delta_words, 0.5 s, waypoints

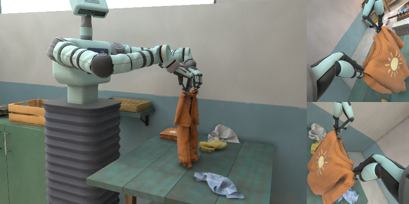R 151 161 1289, 9 100 1, 99 -9 11, 0, tips 11 38 104, 19 42 106, 3 37 104. L 223 160 1448, 5 100 -8, -59 9 80, 0, tips 12 -35 105, 19 -43 106, 4 -33 103. Base. Camera 1324, 0 16 99, 100 -3 0

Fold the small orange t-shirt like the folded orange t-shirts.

R left 5 up 50 away 1 cw 1 tipright 8t507536476i495473483m502489492 L left 5 up 51 away 2 tipnear 7 tipright 5t507458474i494530482m501509494 B500500500
